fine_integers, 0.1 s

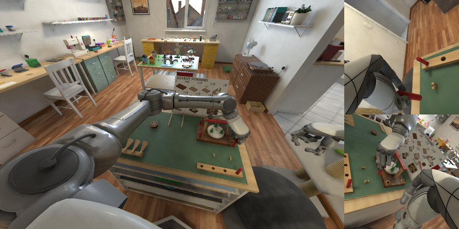R 603 -303 240, 0 0 -100, 52 85 0, 6, tips 17 35 123, 18 67 124, 7 47 80, -11 44 71. L 614 -92 141, 25 -24 -94, 63 78 -3, 1, tips 17 -39 134, 17 -64 135, 7 -49 68, -11 -47 60. Base. Camera 131 37 647, 66 35 -66, 47 -88 0
60340,-30302,24041,-8475,-30231,-4,637,1702,3473,12273,1822,6735,12393,695,4725,8022,-1071,4359,7128,61377,-9155,14122,9279,26574,-2086,112,1667,-3892,13374,1732,-6369,13502,684,-4878,6784,-1065,-4689,6036,0,0,0

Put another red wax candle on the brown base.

60317,-30309,24034,-8472,-30227,-14,604,1727,3539,12269,1834,6641,12377,690,4739,8047,-1070,4358,7135,66035,-9376,12904,7494,26977,-1802,0,1767,-5094,12972,1904,-5159,13047,678,-4827,6816,-1063,-4619,6069,-5,5,4
